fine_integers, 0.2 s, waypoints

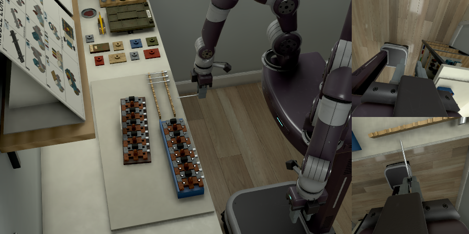R 340 -225 51, 2 -1 -100, -1 -100 1, 11. L 220 419 145, 0 -1 -100, 100 -1 0, 30. Base. Camera 721 1076 1331, -15 -68 -72, -98 21 0
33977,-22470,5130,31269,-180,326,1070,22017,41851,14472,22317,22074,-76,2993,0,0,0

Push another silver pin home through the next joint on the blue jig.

32901,-15515,5056,31404,-141,195,0,22046,41883,14454,22304,22059,-87,2993,2,-11,-2
